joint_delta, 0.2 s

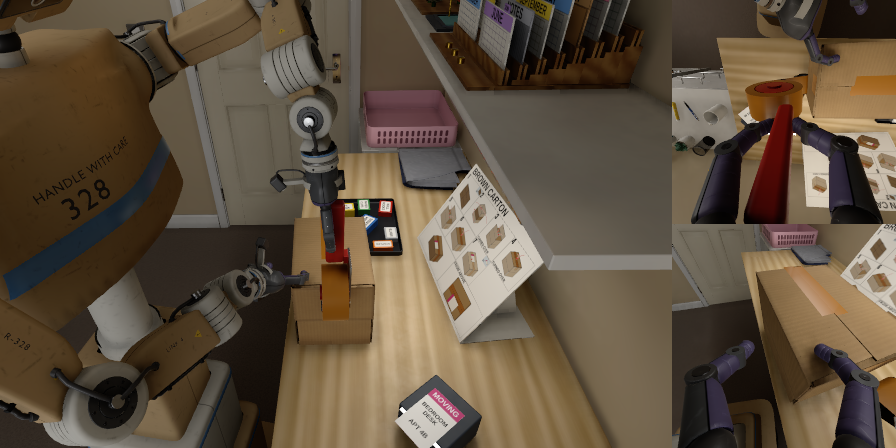R joints 34 3 -82 81 -17 -20 124, 285 186 215, 15 84 -52, 99 -17 2, 70, tips 0 -43 146, 0 44 146. L joints 115 8 -116 95 -61 17 101, 411 96 387, 9 -7 -99, -21 97 -9, 15, tips 0 15 145, 0 -16 146. Torso joints 725. Base. Camera 529 -497 872, -14 79 -60, 99 16 -2

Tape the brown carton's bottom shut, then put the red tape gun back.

R501497501489491504507499t500500500i500499502 L501502500500501500498485t500476488i500539475
